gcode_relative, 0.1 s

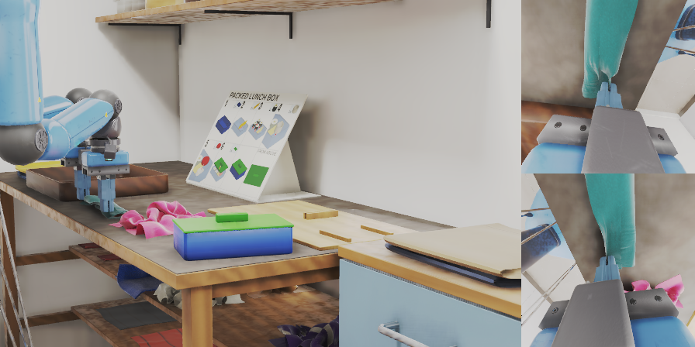R 329 -25 29, 0 0 -100, 99 -10 0, 2. L 354 177 28, 0 1 -100, -100 9 0, 3. Base. Camera -421 -1776 344, 55 83 -13, 83 -55 -1

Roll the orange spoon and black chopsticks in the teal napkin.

T1 G91 G1 X0.0 Y0.0 Z0.4 A0.0 B0.0 C0.0 S14.1
T2 G91 G1 X0.1 Y0.0 Z-0.6 A0.0 B0.0 C0.0 S14.1
